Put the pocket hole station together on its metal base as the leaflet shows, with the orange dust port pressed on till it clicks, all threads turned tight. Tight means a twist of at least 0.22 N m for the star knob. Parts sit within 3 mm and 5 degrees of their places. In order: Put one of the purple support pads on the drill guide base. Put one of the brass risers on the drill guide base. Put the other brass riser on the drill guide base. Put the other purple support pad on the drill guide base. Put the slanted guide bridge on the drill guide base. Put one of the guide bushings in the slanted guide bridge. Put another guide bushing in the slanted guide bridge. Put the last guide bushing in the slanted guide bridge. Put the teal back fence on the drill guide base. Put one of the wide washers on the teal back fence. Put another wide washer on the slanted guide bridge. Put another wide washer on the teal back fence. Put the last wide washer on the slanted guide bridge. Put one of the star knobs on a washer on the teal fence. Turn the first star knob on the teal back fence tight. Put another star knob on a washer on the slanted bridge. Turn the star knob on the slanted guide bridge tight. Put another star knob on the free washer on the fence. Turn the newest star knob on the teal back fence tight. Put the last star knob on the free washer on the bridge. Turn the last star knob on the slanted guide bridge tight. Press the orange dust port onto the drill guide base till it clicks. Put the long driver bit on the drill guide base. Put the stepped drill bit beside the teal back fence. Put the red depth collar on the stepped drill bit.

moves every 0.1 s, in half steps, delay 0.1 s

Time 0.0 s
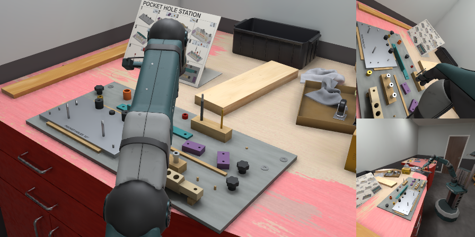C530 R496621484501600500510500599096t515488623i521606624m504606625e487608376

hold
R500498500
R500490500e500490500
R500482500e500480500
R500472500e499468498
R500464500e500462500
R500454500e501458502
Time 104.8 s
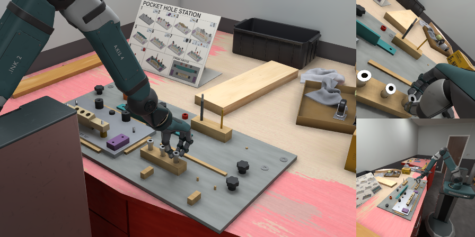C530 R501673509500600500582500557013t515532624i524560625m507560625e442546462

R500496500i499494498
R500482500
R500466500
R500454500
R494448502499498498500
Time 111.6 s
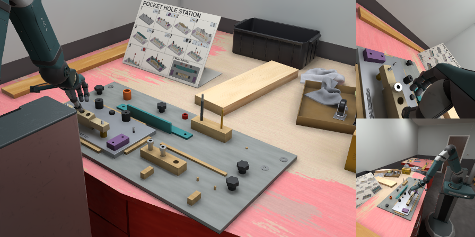C530 R427661557515597518510480598034t515523624i524572625m506571625e409540474

R582500455496534514500
R582502455496534514500
R582502455499536515500
R581500453499536515500
R581500453498534513500
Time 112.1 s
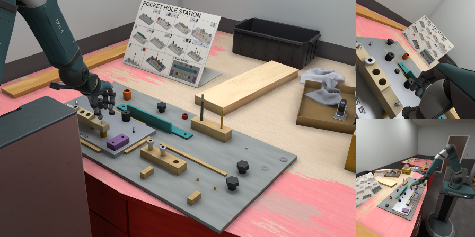C530 R447661545506599513541486590034t515523624i524572625m506571625e416538469

R581500453498534513500
R579502454500534513500
R579504454500536513500
R579508454500536513500
R579512454500536513500
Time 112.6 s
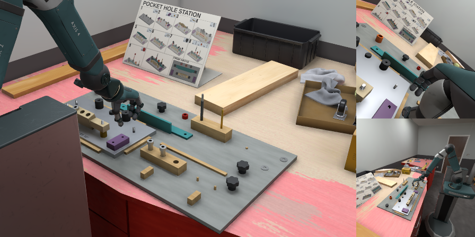C530 R465661534497599512568493573034t515523624i524572625m506571625e422538465

R576516455502532512500
R557522463501524508500
R538524474501516504500
R519518487501508502500
hold
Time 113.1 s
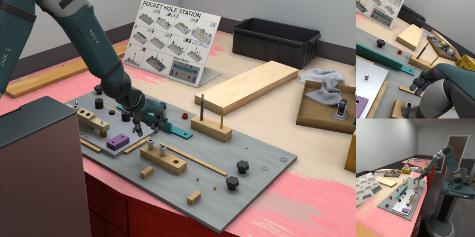C530 R480666525491598515584500555034t515523624i524572625m506571625e430541465

R503500497
hold
hold
hold
R500514500
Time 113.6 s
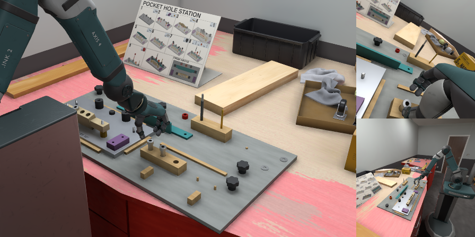C530 R481667524491598515584500554034t515523624i524572625m506571625e431541465

R502526499
R502532499
R504528501
R502518499
hold
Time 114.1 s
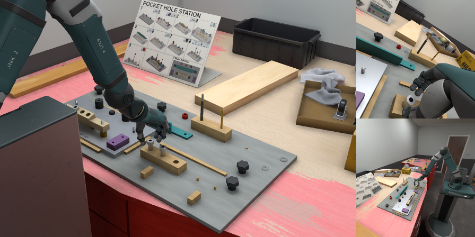C530 R482673524491598515585500553034t515523624i524572625m506571625e434544468

hold
hold
Rt500505500i500497500m500495500
hold
hold
Rt500504500i500497500m500495500
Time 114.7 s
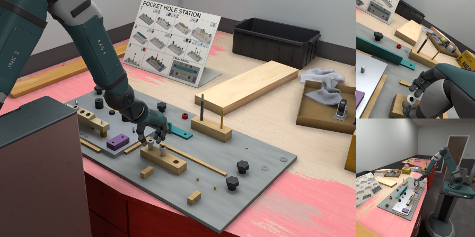C530 R482673524491598515585500553027t515527624i524569625m506567625e435545468

Rt500503500i500497500m500495500
Rt500503500
Rt500503500i500497500m500495500
Rt500504500i500497500m500495500
Rm500495500
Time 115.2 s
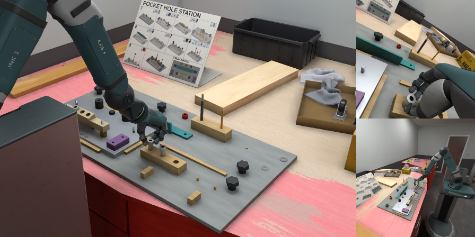C530 R482673524491598515585500553018t515531624i524565625m506561625e435545468

Rt500499500i500497501m500499500
Ri500497501m500501500
Ri500496501
Ri500494500
Rt500505499i499497499m500497499
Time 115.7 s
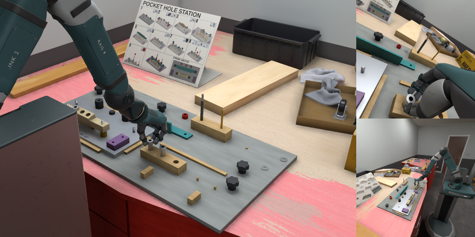C530 R482673524491598515585500553016t515530624i524562626m506560626e435545468

Rt501511497i499496498m500495498
Rt502516495i498495497m499493497
Rt502514496i499494498
Ri499493498
Rt501511497i499492498
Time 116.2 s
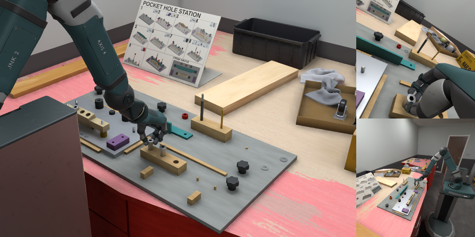C530 R482673524491598515585500553012t515533624i524561626m506558625e435545468

hold
hold
R500484500
R500466500
R498452501
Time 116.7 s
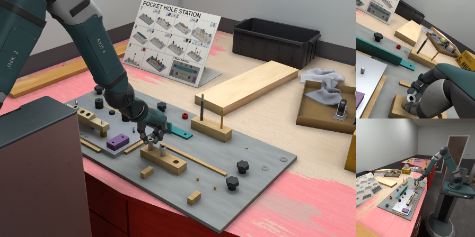C530 R482671525491598515585500553012t515533624i524561626m506558625e434544468

R491448503500498500500
R465448516501490497500
R439450531502480493500
R417458541503472490500
R406468547505468490500t502513496i498491497m500494498
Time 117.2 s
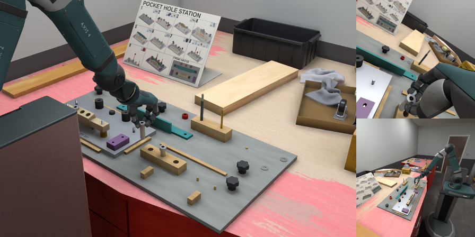C530 R474659528493599515579496561012t515533624i524561626m506558625e425537462

R401478551507468489500t502515495m500493497
R398482554507466489500t502517495i498489496
R396486555507466489500
R396486555507466489500
R394486553509466490500
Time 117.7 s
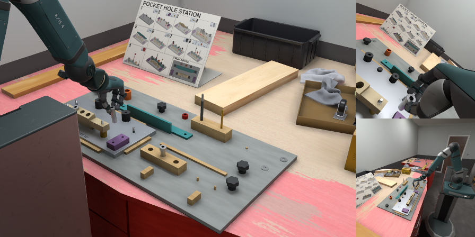C530 R450653541499598519557485581011t515533624i525560626m506557625e415534461

R393488551509466490500
R399492550509468490500
R404496548508472493500
R426504538507478496500
R448510526505484496500
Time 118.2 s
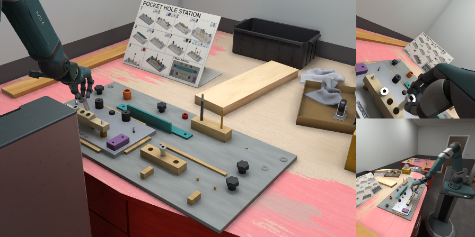C530 R427651553501597525532476591011t515533624i525560625m506557625e408534464

R470508512
Rt502511496i498493497m500496498
hold
hold
R501510504497498499500
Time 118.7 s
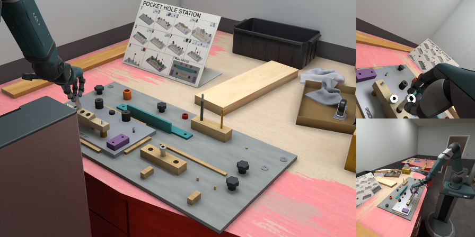C530 R422652555501596527527474593012t515532624i525561625m506557625e407536467

R504518507495498498500
R505518509495498498500
R504512505
R503506501
R500506500
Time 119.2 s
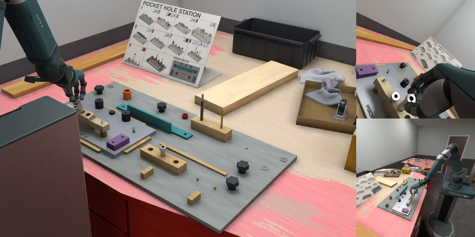C530 R423656557502597524526476594012t515532624i524561625m506557625e407537470

R501506502
R501506502
hold
hold
hold
R503510501
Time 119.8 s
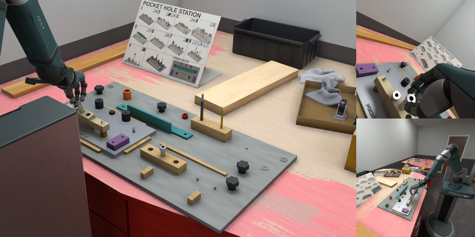C530 R423657557502597524526476594012t515532624i524561625m506557625e408538471

R504522505
R504532507
R505534509500502500500
R506530506
R504524505
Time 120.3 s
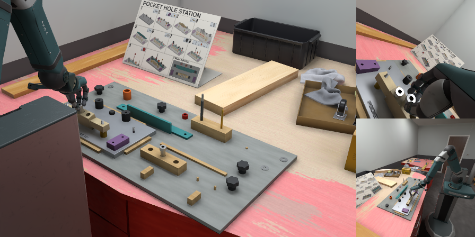C530 R424663558502597524526476593012t515532624i524561625m506557625e409541476

R503514501
Rt500512497i498492498
R500500500
hold
Rt501509498i499494498m500497499
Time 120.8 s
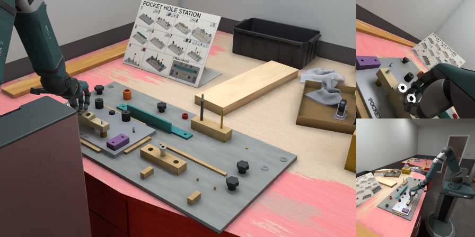C530 R424666559502597524527476593012t515532624i524561625m506557625e410543480

Rt501503499i500498499m500499499
Rt501499500i500501500m500501500
Rt501497500i500504500m500503500
Rt500495500i500505500m500505500
Rt500491500i500509500m500512500
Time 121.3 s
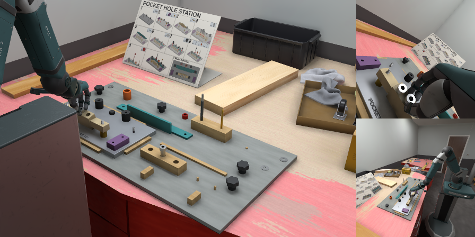C530 R424666559502597524527476593016t515530624i524562626m506559625e410543480

Rt500495500i500506500m500510500
hold
hold
hold
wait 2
R499482496t500498500i499502500m501501500
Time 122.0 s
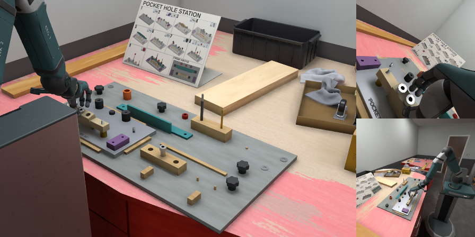C530 R424666559502597524527476593031t515524624i524570625m506570625e410543480

R503466490498502501500
R533468474497512503500
R565486456496522508500
R588498449494528508500
R594502447494530508500
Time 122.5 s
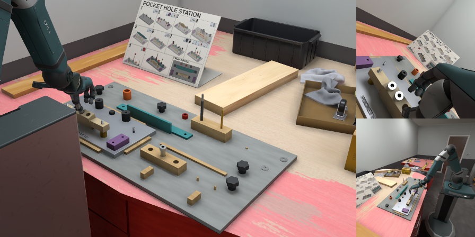C530 R430661554501597523534478591034t515522624i523572625m507571625e411539473

R594504442492532509500
R596504442494532508500
R598504441494532508500
R598506441495534510500
R600506440495534510500
